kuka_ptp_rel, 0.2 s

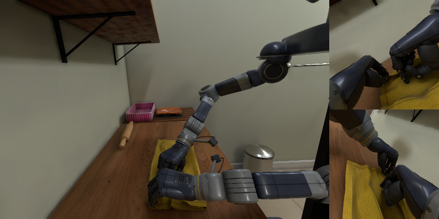R joints 23 66 -104 78 36 -13 35, 546 94 13, 24 35 -91, 53 74 42, 0, tips 21 44 80, 17 49 125, 6 44 74, -10 40 67, -23 39 59. L joints -56 10 66 94 37 -34 -41, 586 148 30, 58 -23 -78, -79 8 -61, 0, tips 15 -40 125, 21 -52 126, 6 -51 126, -12 -47 122, -28 -49 109. Torso joints 515. Base. Camera 521 521 394, 7 -96 -27, -100 -6 -5

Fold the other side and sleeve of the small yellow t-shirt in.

R: SET_index({index_x 0.7, index_y -1.2, index_z -0.5})
L: PTP_REL {A1 -2.17, A2 -0.89, A3 0.87, A4 1.22, A5 -3.70, A6 0.43, A7 3.99}
